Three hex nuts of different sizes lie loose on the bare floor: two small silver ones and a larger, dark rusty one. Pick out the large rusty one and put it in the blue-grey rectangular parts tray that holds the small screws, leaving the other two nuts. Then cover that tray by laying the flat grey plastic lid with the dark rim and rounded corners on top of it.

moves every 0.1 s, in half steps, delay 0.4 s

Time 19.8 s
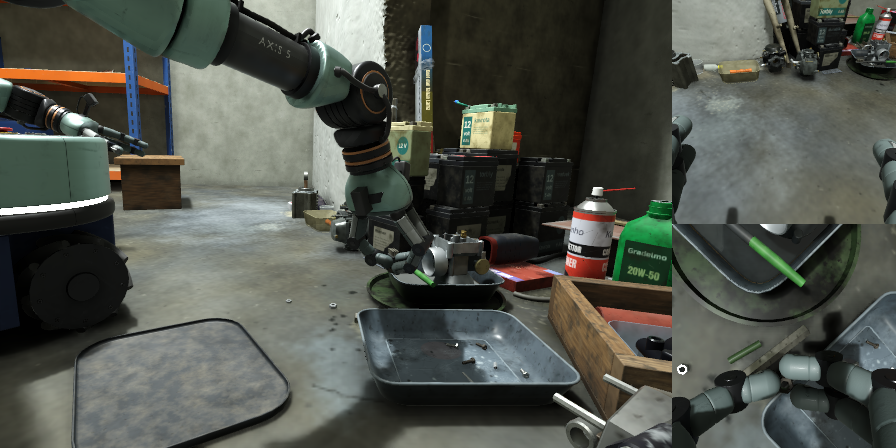C511 R520540378530594517579486441002t500489630i512505630m488511631e444460322 L373506491592539510511500401126t500575645i512426647m488426647e267448437

R514554472
R503550490
R501542496
R500530500
R500522500
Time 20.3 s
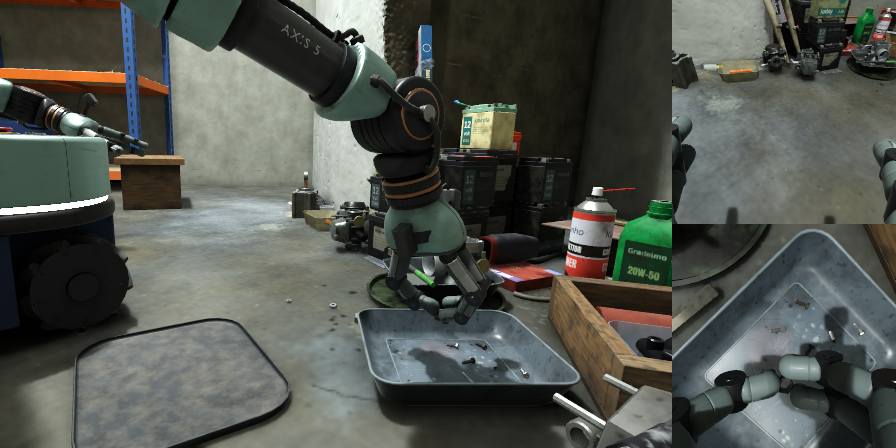C511 R531548358531594515575485435002t500489630i512505630m488511631e450456319 L373505491592539510512500401126t500575645i512426647m488426647e267448437

R500512502
hold
hold
Rm500498499
Rt500501500m500499500
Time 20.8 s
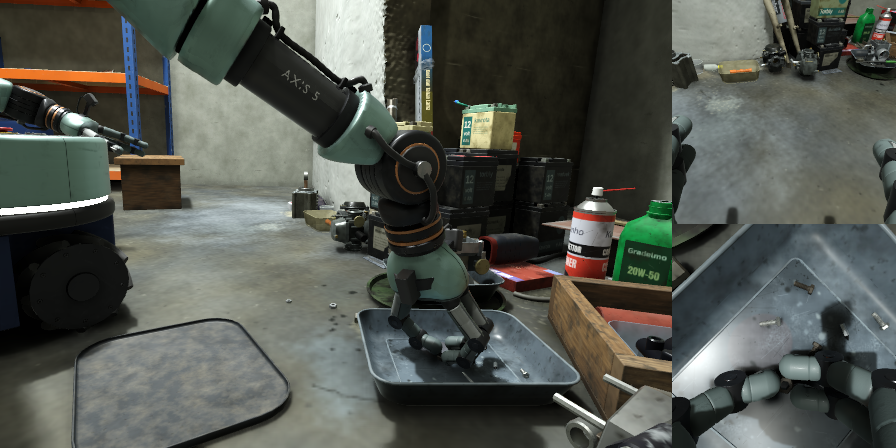C511 R531559356531594515575485435002t500489630i512505630m488511631e452458328 L373505491592539510512500401126t500575645i512426647m488426647e267448437

Rt500499500i500501500m500501500
Rt500497500i500503500m500502500
Rt500496500i500504500m500504500
Rt500494500i500509500m500506500
Rt500496500m500503500
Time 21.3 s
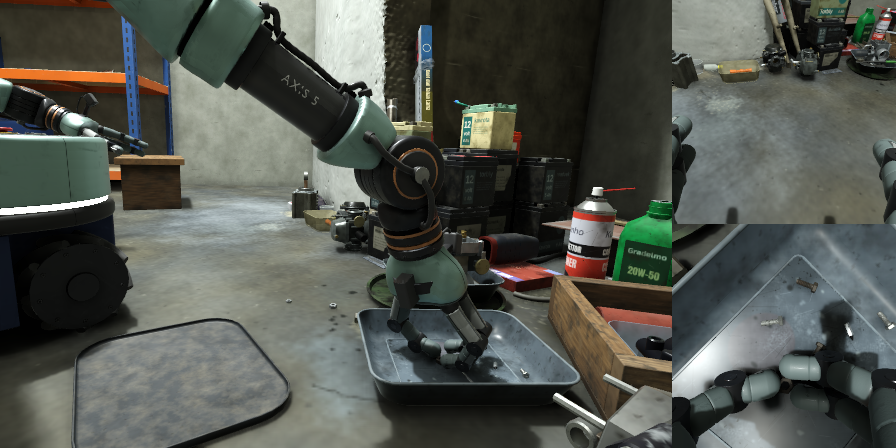C511 R531560356531594514575485435003t500489630i512505630m488511631e452458329 L373506491592539510512500401126t500575645i512426647m488426647e267448437

hold
Rt500499500i500503501
hold
hold
Ri500501500
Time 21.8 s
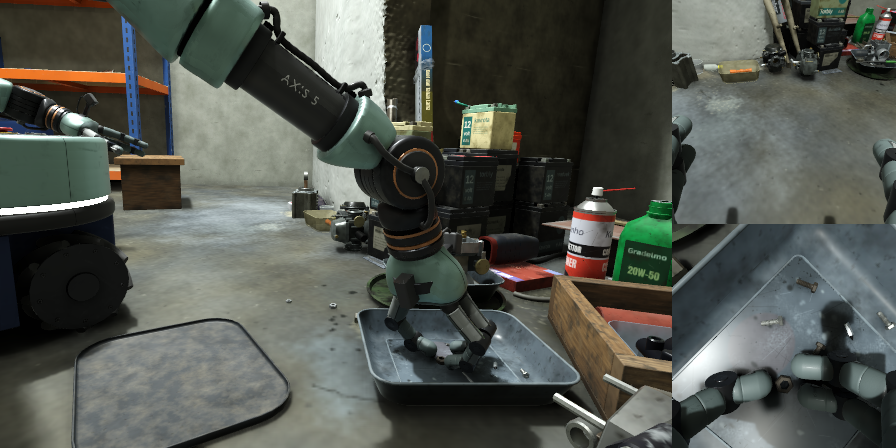C511 R531560356531594514575485435015t500483630i512514630m488516631e452458329 L373506491592539510512500401126t500575645i512426647m488426647e267448437

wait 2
R500494500
R502474500
R500450500
R486430502496492499500
R469420504490482499500
R438436511482466497500
R405464517474446496500
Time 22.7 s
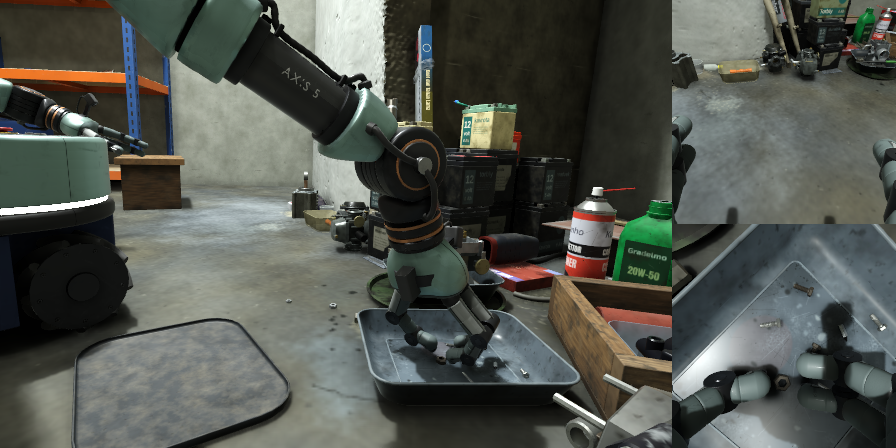C511 R532556356531594514575485435017t500482630i512516631m488516631e451458327 L373506491592539510512500401126t500575645i512426647m488426647e267448437

R386486520472434500500
R384498522471432504500
R386508522474432512500
R390520520477434521500
R394528519480434527500
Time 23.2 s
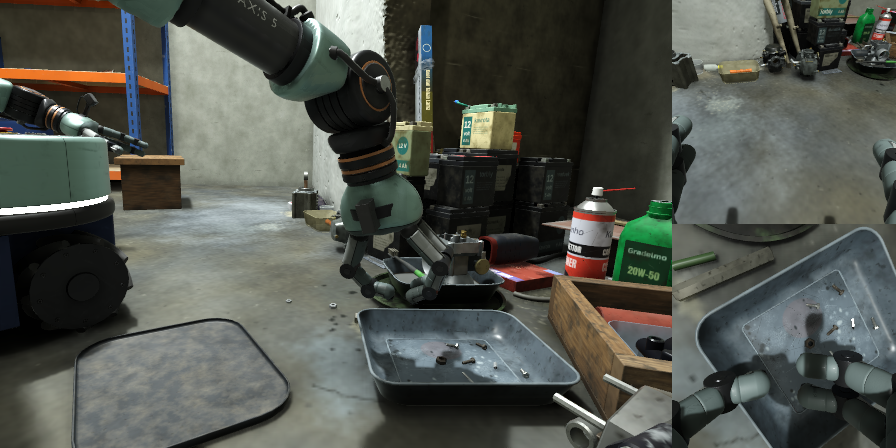C511 R515542358530595509590475465017t500482630i512516631m488516631e443454308 L373505491592539510512500401126t500575645i512426647m488426647e267448437

R400530520484438530500
R417526516490448529500
R429522514494456525500
R456514508498472516500
R481504503499488508500
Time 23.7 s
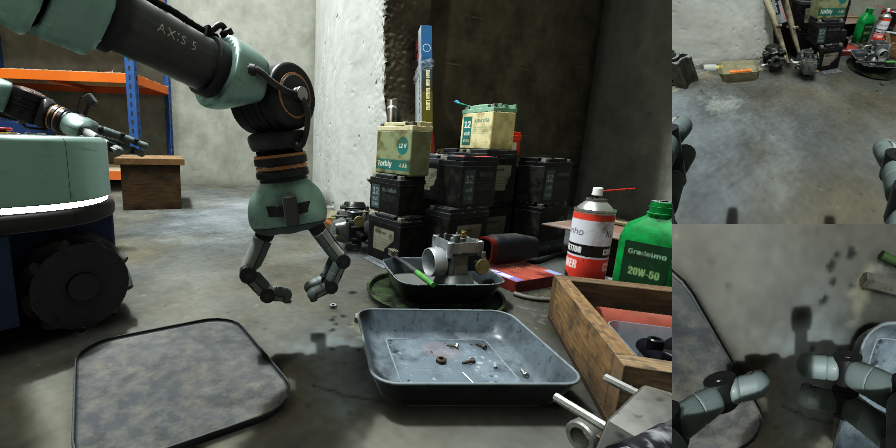C511 R485546363511599501595489528017t500482630i512516631m488516631e429460308 L373505491592539510512500401126t500575645i512426647m488426647e267448437

R498500500
R502498500500500500500
R502500500
R500512500
R496530497
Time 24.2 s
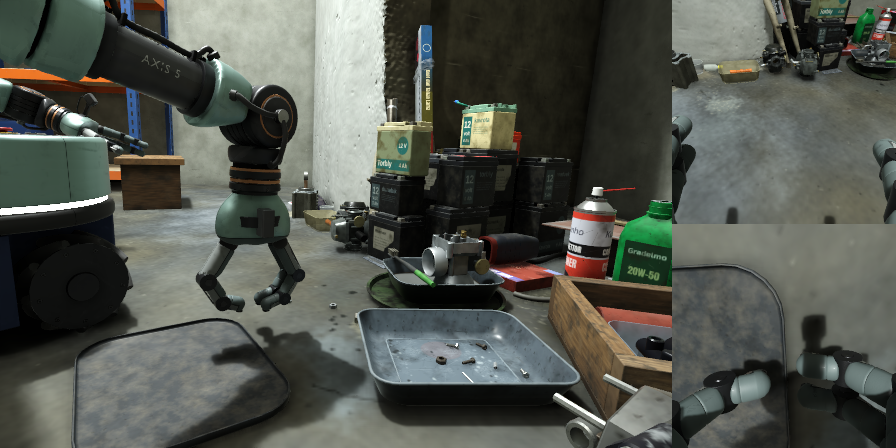C511 R472550366496600498584504553017t500482630i512516631m488516631e423464313 L373505491592539510512500401126t500575645i512426647m488426647e267448437

R496538499
R498538500
R500530500
R500524498
R500520500
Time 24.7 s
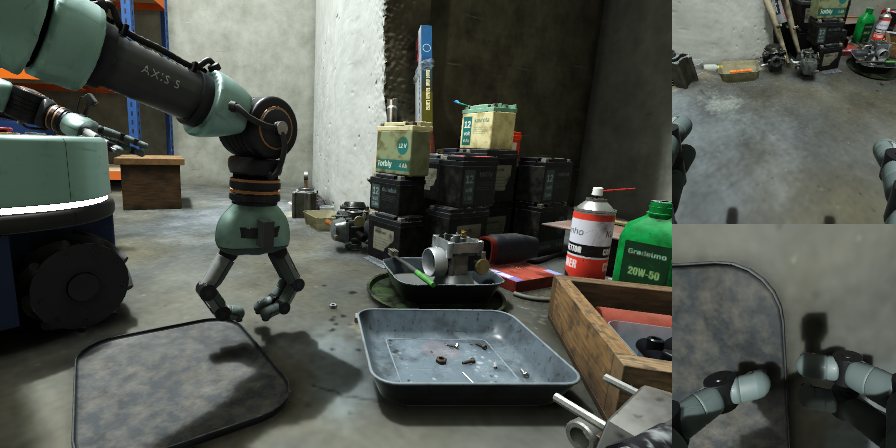C511 R472555365496600498585505553017t500482630i512516631m488516631e423464315 L373506491592539510512500401126t500575645i512426647m488426647e267448437

R500516500
R500512500t500500501
hold
Rt500498503
Rt500498504
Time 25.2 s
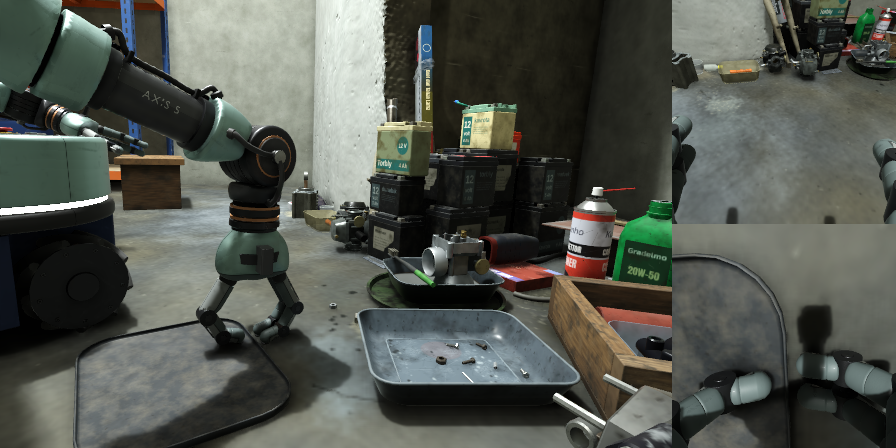C511 R472561365496600498585504553016t500483628i512516631m488516631e423466319 L373505491592539510511500401126t500575645i512426647m488426647e267448437

Ri500499500m500499500
Rt500502503i500495500m500495500
hold
Ri500495500m500495500
Rt500501502i500498500m500495500
Rt500501503i500501500m500501500
hold
Rt500501503
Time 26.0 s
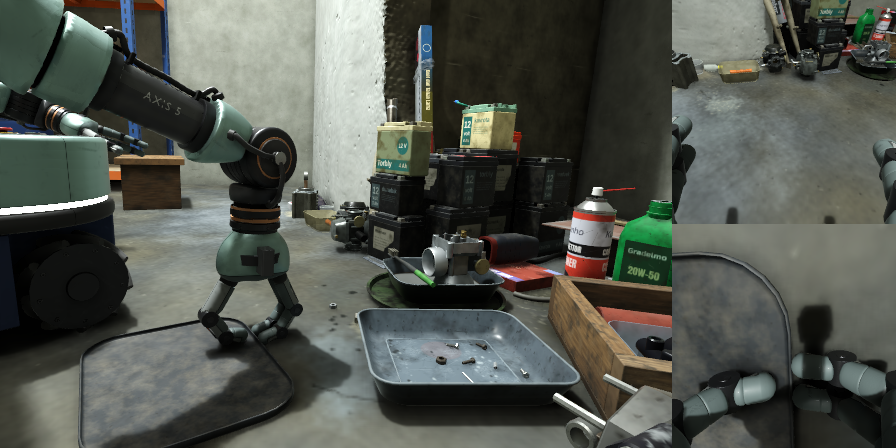C511 R472562366496600498584504553008t500487627i512512630m488512630e423466320 L373506491592538510512500401126t500575645i512426647m488426647e267449437

Rt500501503
Rt500501503
Rt500501503
Rt500501503
hold
Rt500498503
Rt500498501i500497499m500497499
Rt500503499i500493497m500493497
Rt500508496i500490495m500490495
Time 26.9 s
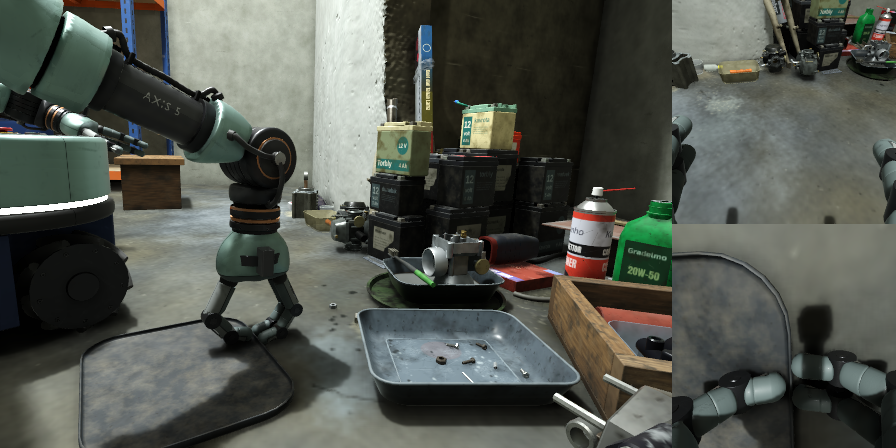C511 R472562366496600498584504553003t500493626i512513630m488512630e423466320 L373506491592539510512500401126t500575645i512426647m488426647e267448437

hold
Ri500491496m500491496
R496506497t500507497
Rt500508497
R496504497
R496498497
R496494497i500490495m500490495
R498490498
R500484500t500509495i500489494m500489494
R500482500500500502500
R500476500497500504500
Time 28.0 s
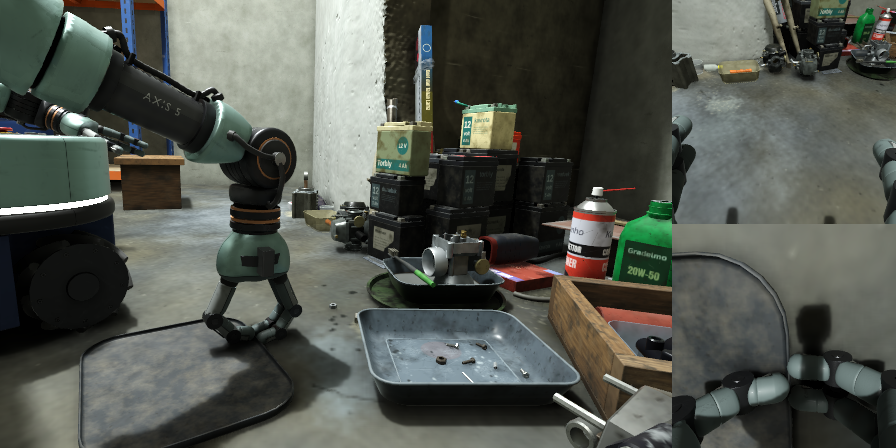C511 R472562366497600498585504553000t500494625i512510630m488510630e423466319 L373505491592539510511500401126t500575645i512426647m488426647e267448437

R500470500
R500464500498500502500t500511493m500489493
R500460500497500504500
R500458500
R500458500
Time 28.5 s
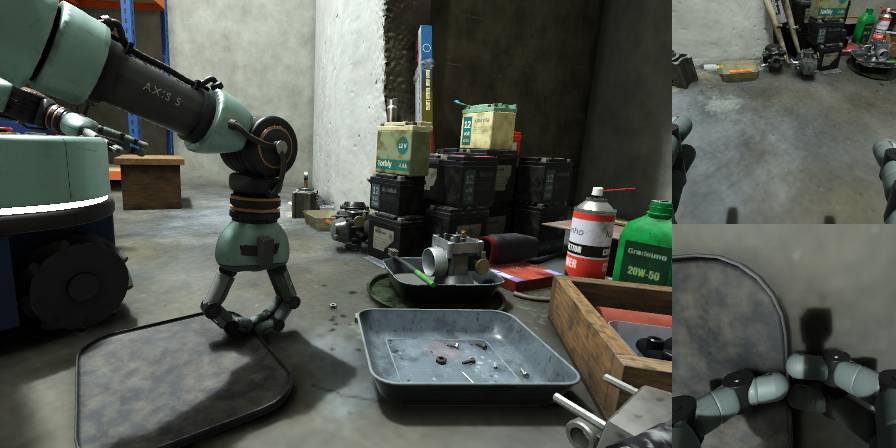C511 R472558366495600497584506553000t500494627i512509630m488509630e423465318 L373505491592539510512500401126t500575645i512426647m488426647e267448437

R500470500
hold
hold
hold
R500498500
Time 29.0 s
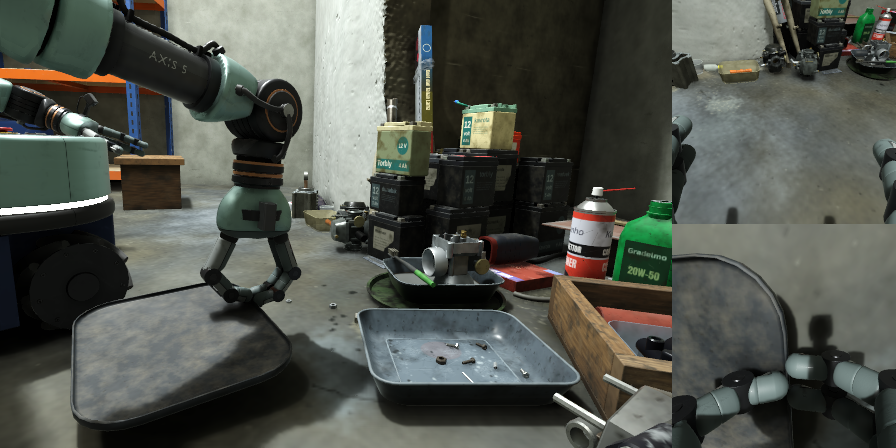C511 R472547365493600496584508553000t500494627i512509630m488509631e425463313 L373505491592539510512500401126t500575645i512426647m488426647e267448437

R502494500500498500500
R508482503500496500500
R517476507500490500500
R534482513500480500500
R549490521500472500500
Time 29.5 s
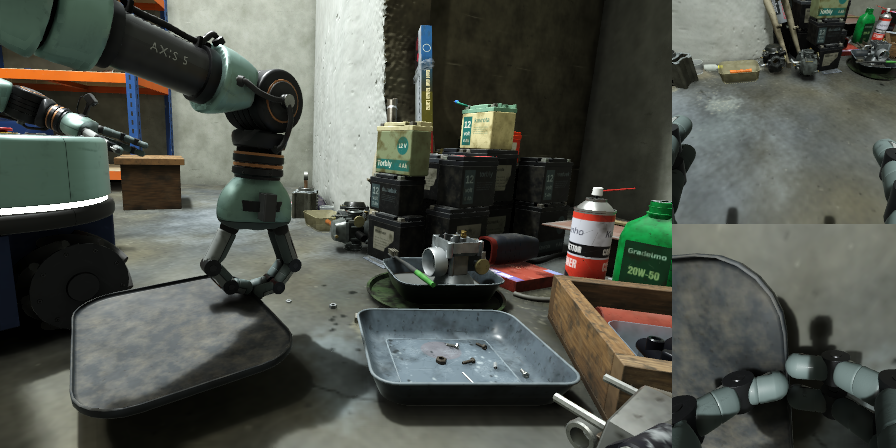C511 R472546366493600496584508553000t500494627i512509630m488509631e425463312 L373505491592539510512500401126t500575645i512426647m488426647e267448437

R557496522500468500500
R558498520500466500500
R558498518500464500500
R558498518500464500500
R558498516500466498500
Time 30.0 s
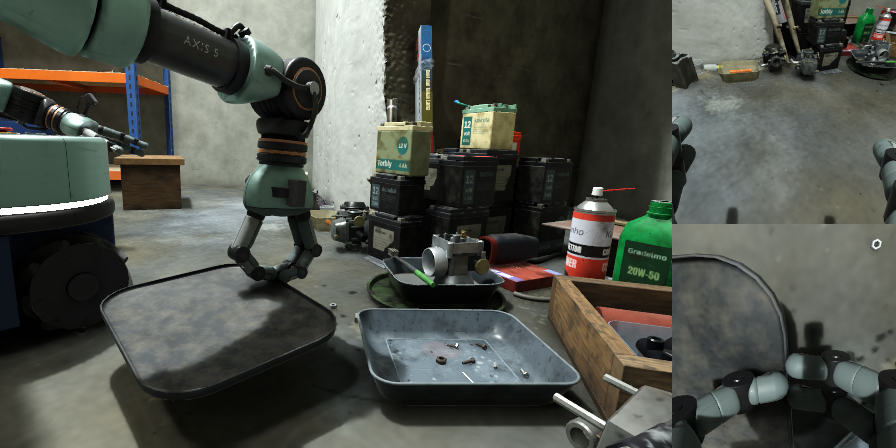C511 R480542369494600495574508566000t500494627i512509630m488509631e430463315 L373505491592539510512500401126t500575645i512426647m488426647e267448437

R557498514500466498500
R557498512500464500500t500511492i500490495m500489494
R557498512498464500500
R555498508498466498500
R556498506500466498500
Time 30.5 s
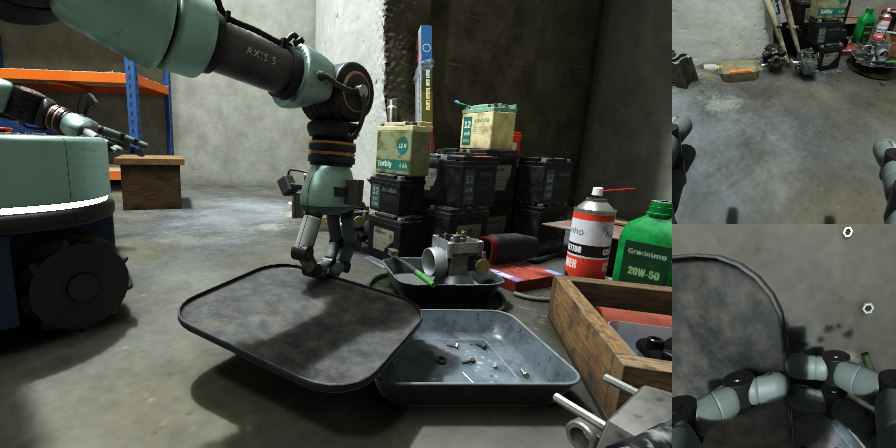C511 R494542373496600494552508585000t500494627i512509630m488509631e440463326 L373506491592539510512500401126t500575645i512426647m488426647e267448437

R556498504500464500500
R556498504500466500500
R554500502500468498500t500512490i500490494
R545508498498472498500
R531522498496482499500
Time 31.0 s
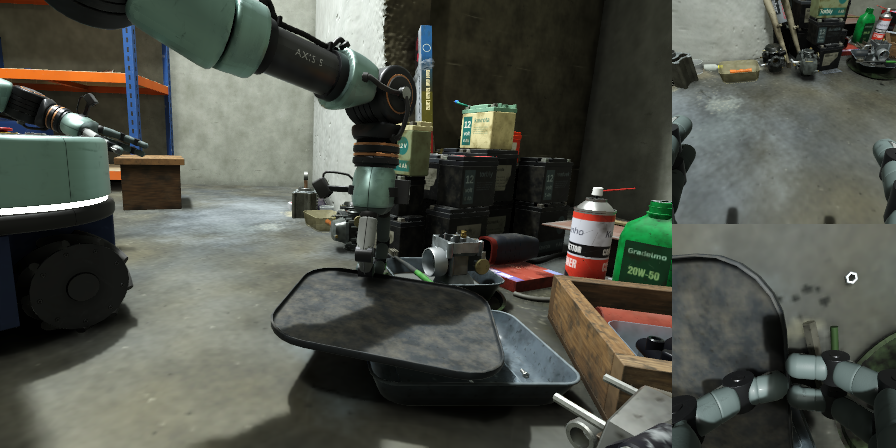C511 R511542376498600492519508598000t500494628i512509631m488509631e449461336 L373506491592539510512500401126t500575645i512426647m488426647e267448437

R514532500496490499500
R506532501
R502526500
R500518500496500499500
R500512502
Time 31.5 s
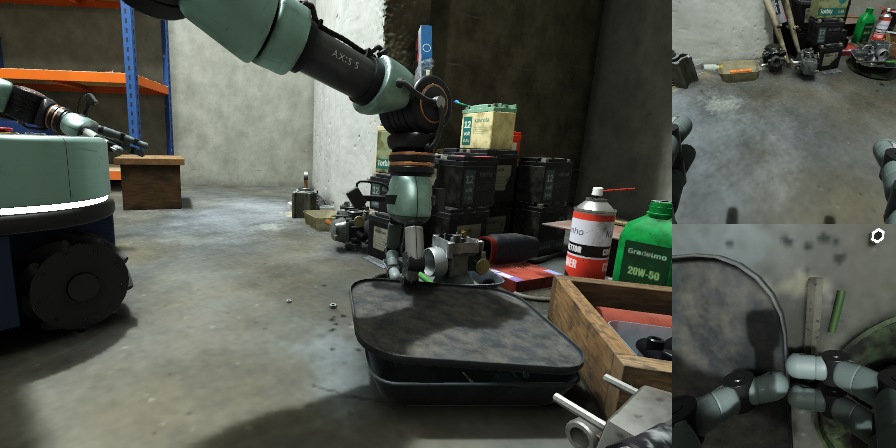C511 R522545376500600491496509600000t500494628i512509631m488509631e457456347 L373505491592539510512500401126t500575645i512426647m488426647e267448437

R500506502
hold
hold
Rt500508494i500493497m500493496
Rt500502498i500498499m500498499
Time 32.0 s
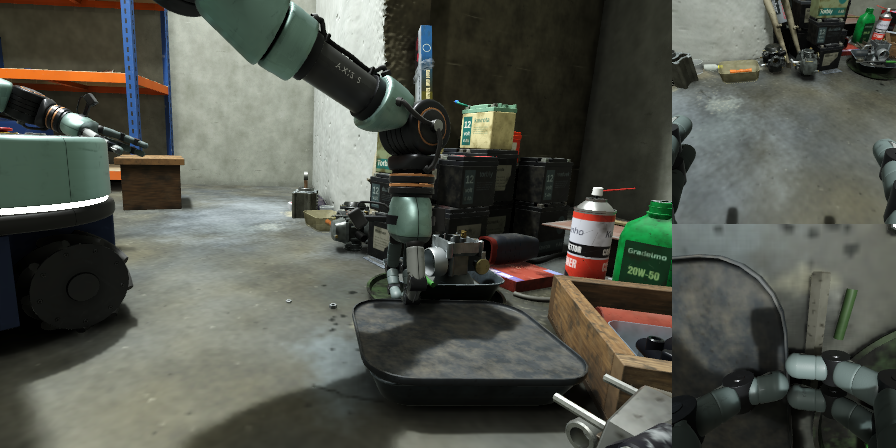C511 R523552377500599489494511599000t500494627i512509631m488509631e461453355 L373506491592539510512500401126t500575645i512426647m488426647e267448437

Rt500499500i500501500m500501500
Rt500497500i500503500m500503500
Rt500496500i500504500m500504500
Rt500493501i500506500m500506500
Rt500485503i500513500m500513500
Rt500479502i500516500m500516500
Ri500514500m500515500
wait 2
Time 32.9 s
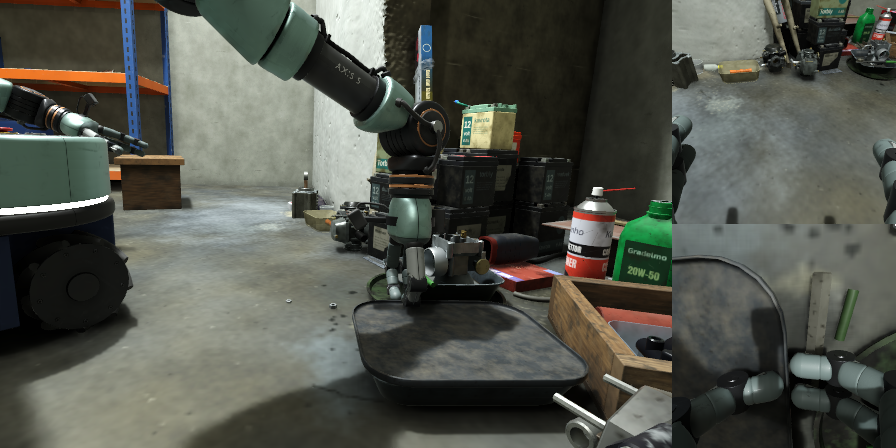C511 R523552376500599488494512599004t500491627i512512631m488512631e461453355 L373506491592539510512500401126t500575645i512426647m488426647e267448437

hold
hold
hold
R500496500
R500492500
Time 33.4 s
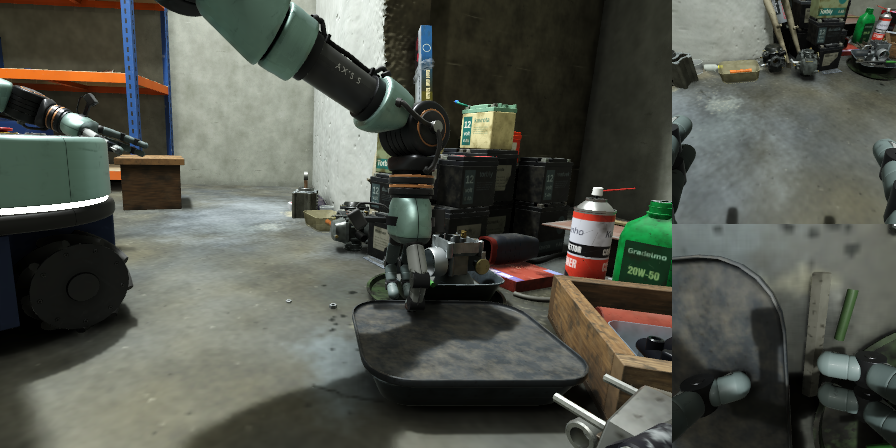C511 R523552377500599488494512599043t500470629i512529631m488530631e461453355 L373506491592539510512500401126t500575645i512426647m488426647e267448437

R500486498
R498478498
R496466499
R494450499503500496500
R489440494505500495500
R473442490507500491500
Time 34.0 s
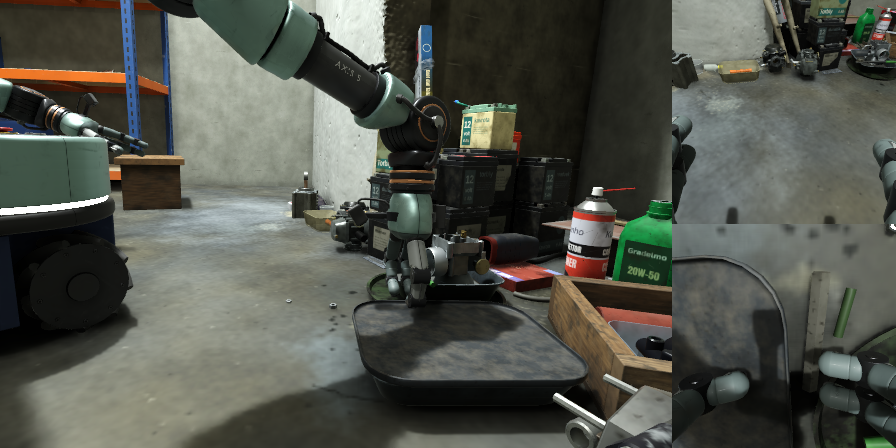C511 R523550377501599488494512599045t500469630i512530631m488531631e460453354 L373506491592539510512500401126t500575645i512426647m488426647e267448437

R461450488510500487500
R455450487510500485500
R450446485513498482500
R442442484515498478500
R436444483515498478500
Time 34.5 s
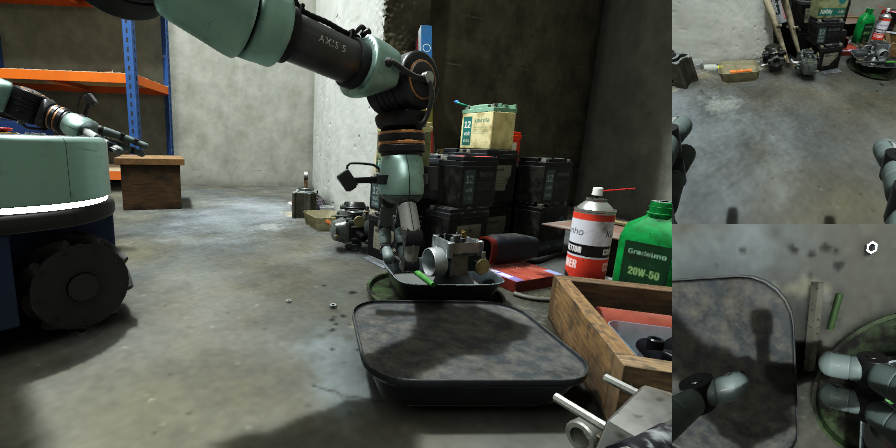C511 R519537375506600492495508600045t500469630i512530631m488531631e453458339 L373506491592539510511500401126t500575645i512426647m488426647e267448437

R441448485515498480500
R459464490512498488500
R480482495
hold
R500498502500500500500
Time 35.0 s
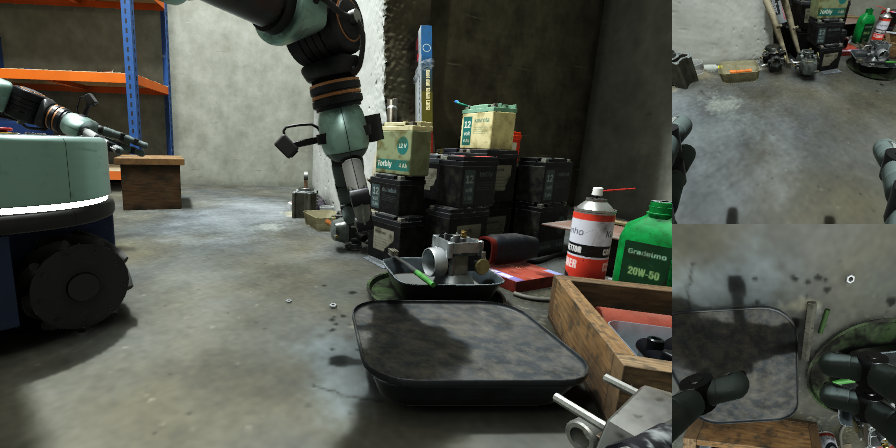C511 R506524371523597503494498600045t500469630i512530631m488531631e443455310 L373505491592539510511500401126t500575645i512426647m488426647e267448437

hold
hold
hold
hold
hold
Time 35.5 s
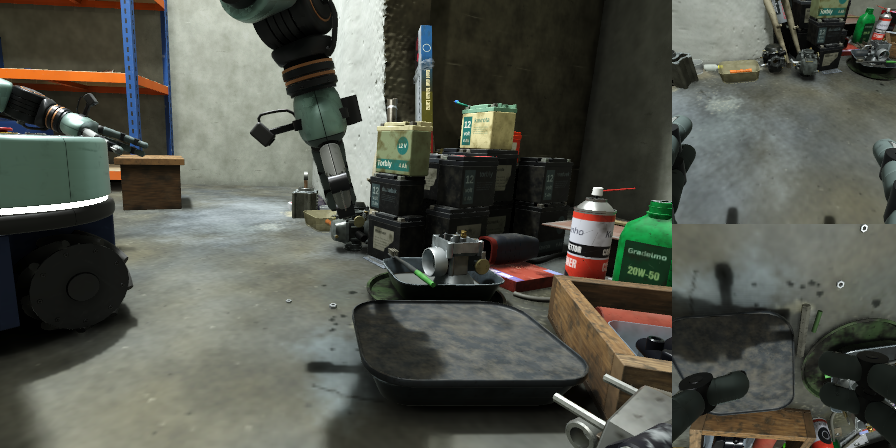C511 R501519370528596508493494600045t500469630i512530631m488531631e441450300 L373505491592539510512500401126t500575645i512426647m488426647e267448437

hold
hold
hold
hold
hold
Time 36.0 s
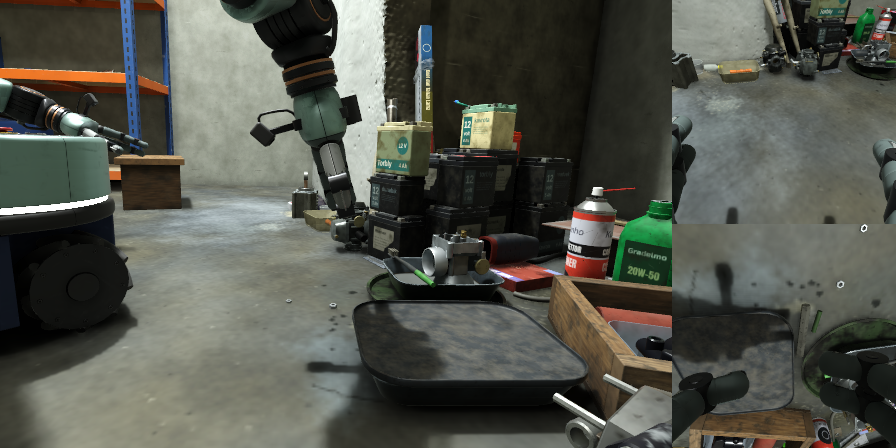C511 R501519370528596508493494600045t500469630i512530631m488531631e441450301 L373505491592539510511500401126t500575645i512426647m488426647e267448437

hold
hold
hold
hold
hold
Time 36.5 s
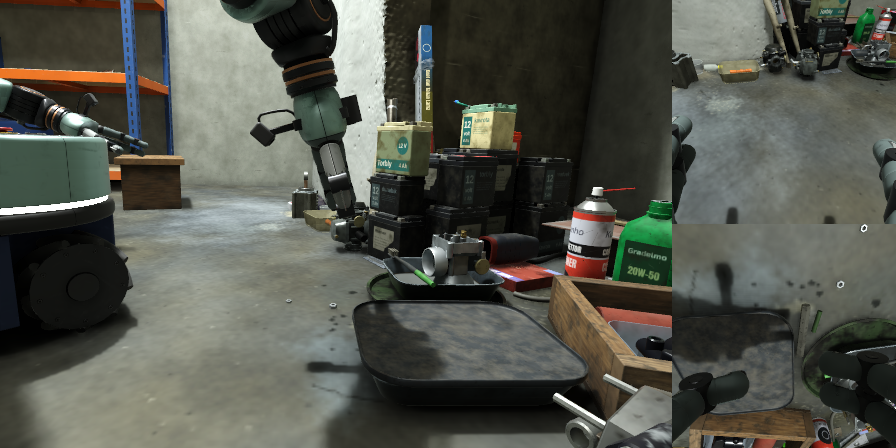C511 R501519370528596508493494600045t500469630i512530631m488531631e441450301 L373505491592539510512500401126t500575645i512426647m488426647e267448437

done
